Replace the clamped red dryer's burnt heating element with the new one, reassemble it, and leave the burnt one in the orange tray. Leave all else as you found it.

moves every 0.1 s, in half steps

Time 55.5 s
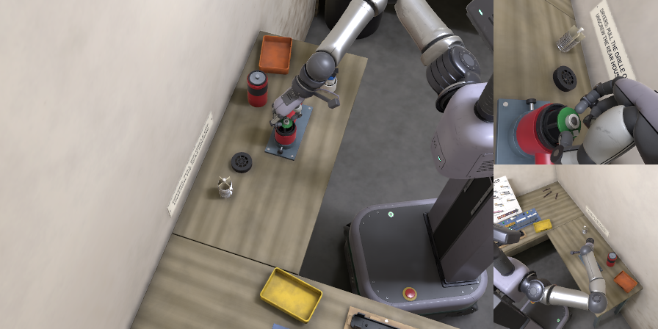C562 R517847468500600500410500456016t514519591i514559592m505537562r492534555e585791535

Rt500503499i501494498m500500497
R501494497t500504499i501493498r500500497
R501488497m500500497
R501484497r500500498
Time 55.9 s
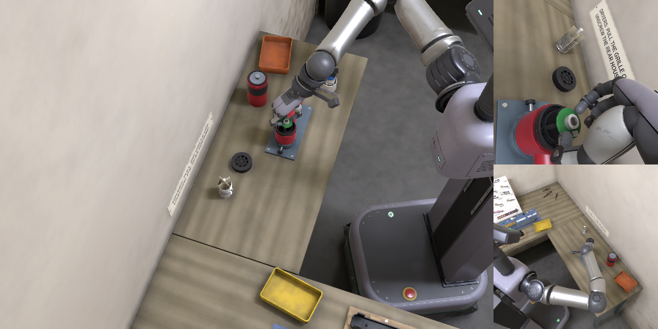C562 R517846468500600500410500456016t514519591i514558592m505537559r492534552e585791535

R501480497i501494498m500500497r500500498
R502472499500496500500r500500498
R501462497500492500500
R503448494500484500500m500500498r500500498
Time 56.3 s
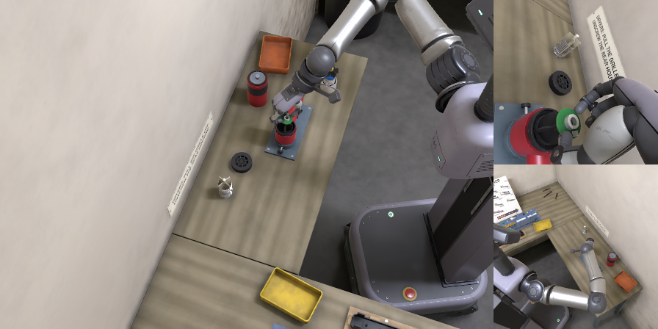C562 R517841468500600500411500454016t514519591i514558592m505537556r492534550e586790536

R506444487500480500500
R515462473500478500500
R521492456500476500500m500501498r500501498
R528528440500472500500
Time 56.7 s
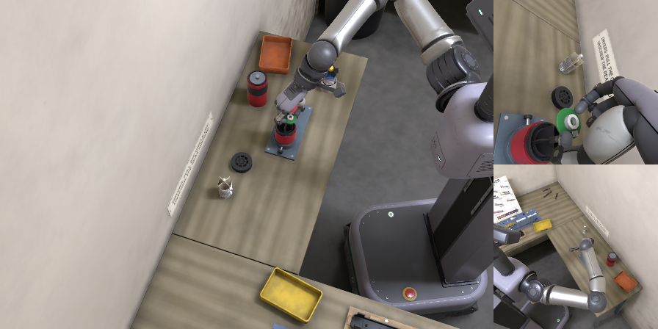C562 R519836463500600500419500442016t514519591i514558592m505537554r492535548e585788535

R531556434500468500500
R534580430500464500500
R535592429500460500500
R534596430500460500500e446516466
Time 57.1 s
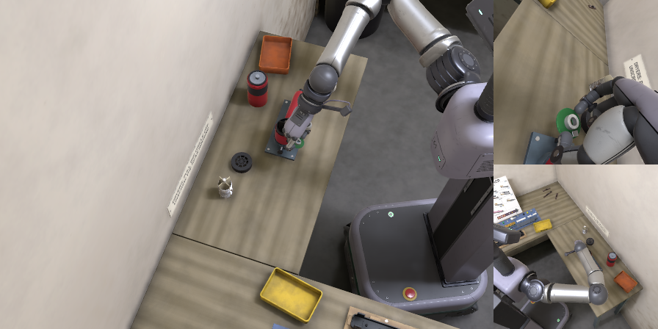C562 R525850451500600500433500426017t514519591i514558592m505538553r492535547e579787531

R533594433500460500500
R529584442500466500500
R526572448498470501500
R519554461498478501500
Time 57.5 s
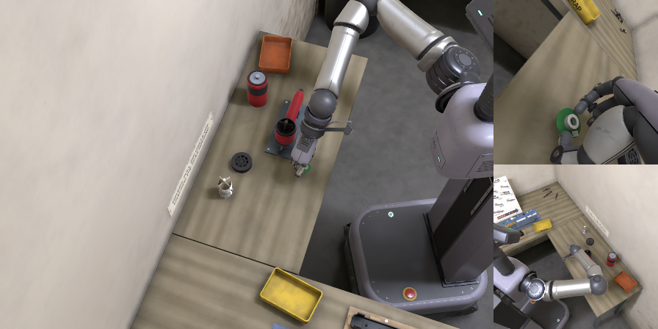C562 R530864441500600500450500414017t514519591i514558592m505538553r492535547e569790524

R514538471500484500500
R509520483
R507508492500496500500
hold
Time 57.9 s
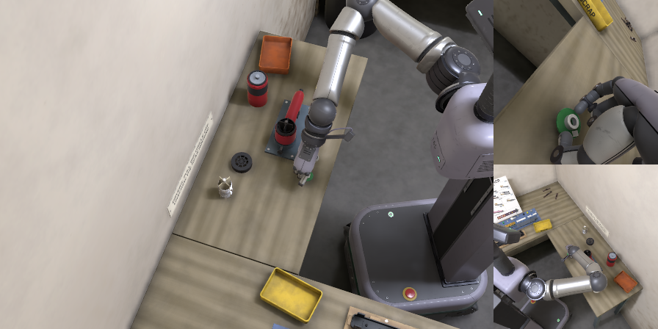C562 R531868438500600500454500411017t514519591i514558592m505538553r492535547e566792521

hold
hold
R500508500497500499500
R500516500495500499500
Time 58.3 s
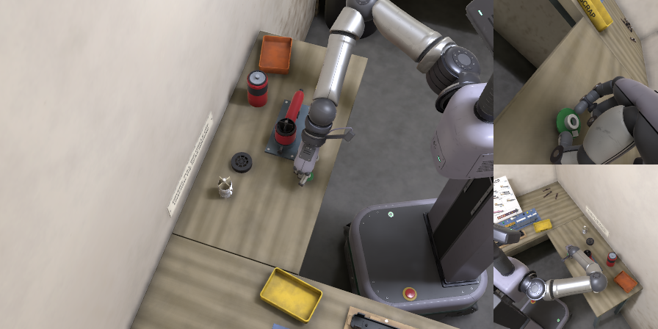C562 R531869438500600499455499411017t514519591i514558592m505538553r492535547e566792521

R500522500495500499500
R500518500495500499500
hold
hold
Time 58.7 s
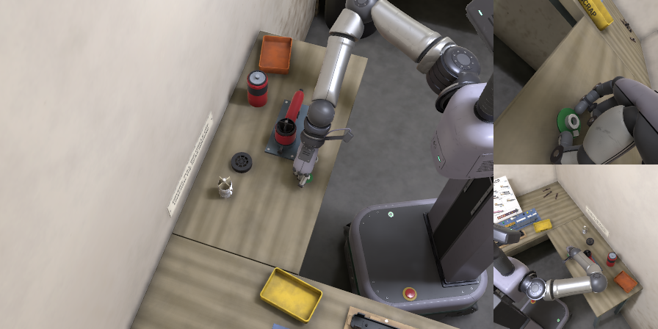C562 R531871439501600496455497411016t514519591i514558592m505538553r492535547e566794522

hold
Ri501495499r500501500
Rt500501500i500498500
R500500500t500499500i500501500r500499500
R501498497t500497500i500502500r500499500
Rt500496500i500504500
R501494497t499495500i499505500
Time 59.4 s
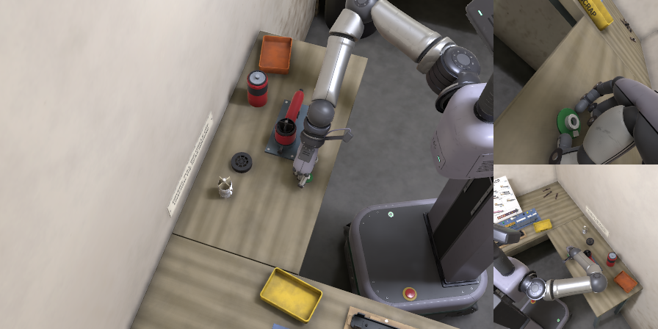C562 R531871438501600496455497411021t514516591i514561592m505538553r492535547e566794522

R500484500t499496500i499506499m500499504r500499504
R500474500m500499506
R500462500t500499500m500499506r500500506
R502454499m500500505r500500505
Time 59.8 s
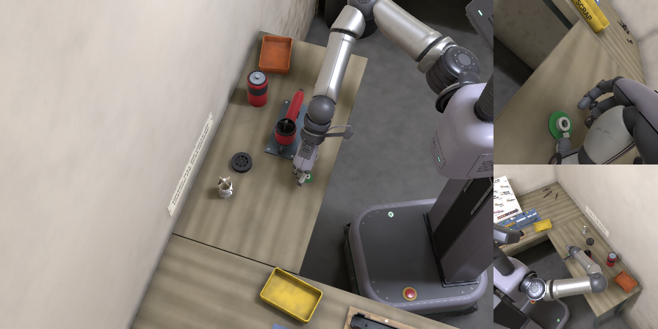C562 R531867439501600496455497411026t513513591i513566591m505536559r492534553e567792522

R502456499
R502464499m500500502
R502478499
hold
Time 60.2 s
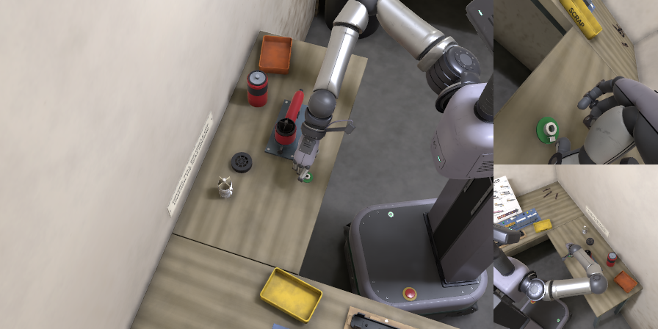C562 R531861439501600496455497411026t513513591i513566591m505536562r492534555e569789524

hold
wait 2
Rt500499503i499502505
Rt501493510i499509511
Rt501485513i499517512
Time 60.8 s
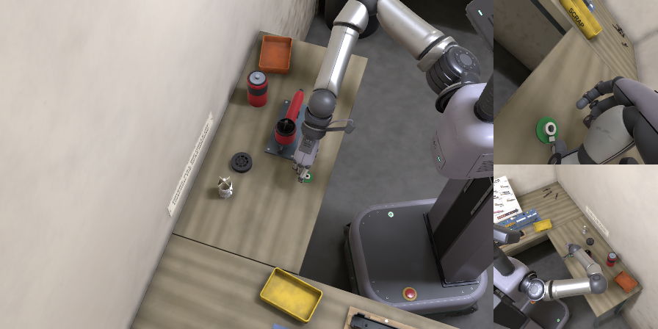C562 R531861439501600496455497411034t514508598i512574600m505536562r492534555e569789524

Rt502480509i501518507
Rt500485502i501511501
Rt499492499
Rt498497499
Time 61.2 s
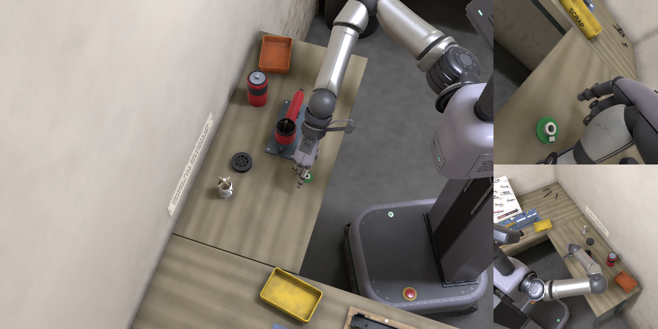C562 R531861439501600496455497411060t513490603i513589604m505536562r492534555e569789524

hold
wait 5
R494490510500508500500t500509502i500492502e510506510
R488480523502516499500t500517502i500482502
R482466540503526501500t500515501i500484501
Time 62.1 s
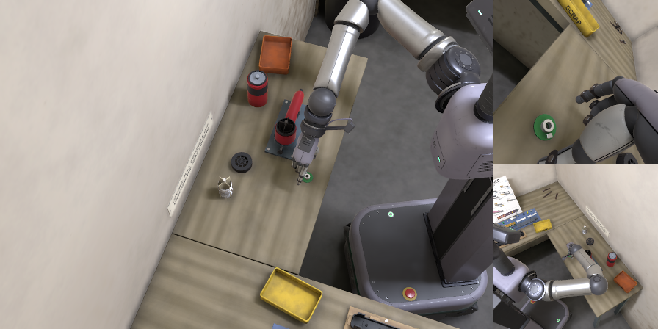C562 R530860440501600496451497413047t513498605i513580606m505536562r492534555e570789525

R477456552503534501500t500511500i500489500
R472448560503542501500t500510500i500490500
R468446565503544501500t500505500i500495500
R467444567503546501500t500504500i500495500
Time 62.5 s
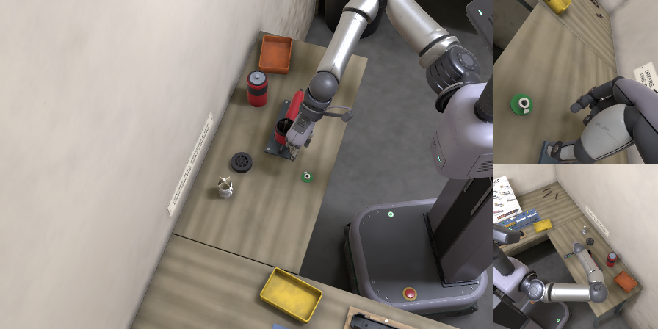C562 R525852451500600497433498426027t513511605i513566606m505536562r492534555e578788531

R467444567503546501500t500503500i500498500
R470446564503544501500t500503500
R472450560504540500500t500504499i500495499
R477458548504534500500t500501500i500500499
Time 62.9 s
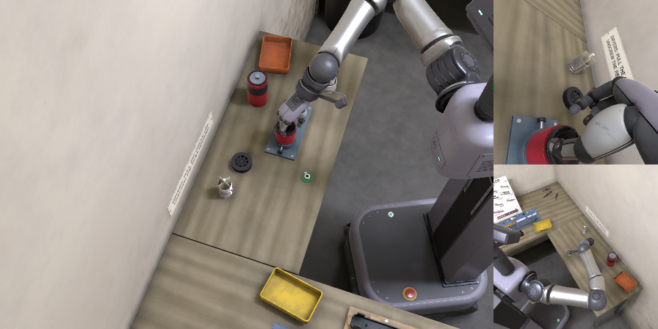C562 R520843462500600499416499446022t513515605i513563605m505536562r492534555e584788534

R481468536502526499500i500501500
R489482520
R496492509
hold
